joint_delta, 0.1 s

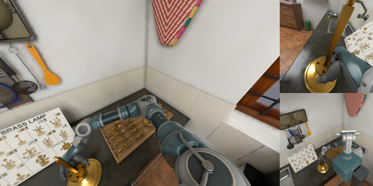R joints 68 28 -91 94 105 -50 -19, 414 100 118, -41 9 -91, 19 98 1, 60, tips 15 -5 124, 14 97 125, 6 44 68, -10 42 59, -22 40 54. Torso joints 861. Base. Head -40 38. Camera 121 -58 700, 60 -51 -62, -64 -77 0

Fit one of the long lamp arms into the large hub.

R505500506493502493493498t500501500i501500500m500500506r500500504l500500502 B500500500
